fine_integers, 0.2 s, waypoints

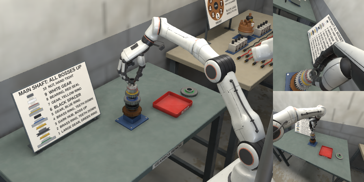R 760 50 264, 0 0 -100, 48 88 0, 25, tips 22 42 176, 34 89 178, 9 88 177, -14 61 79, -31 59 72. Base. Camera -439 1083 1202, 63 -56 -54, -66 -75 1
76006,4966,26432,-7699,-30431,-29,2497,2150,4200,17625,3403,8863,17787,898,8792,17705,-1447,6104,7911,-3128,5915,7190,0,0,0

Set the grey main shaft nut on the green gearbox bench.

75990,5125,27027,-7701,-30432,-29,1054,2233,5479,17262,3272,8212,17593,879,8245,17508,-1482,6152,7879,-3042,5862,7266,13,5,3
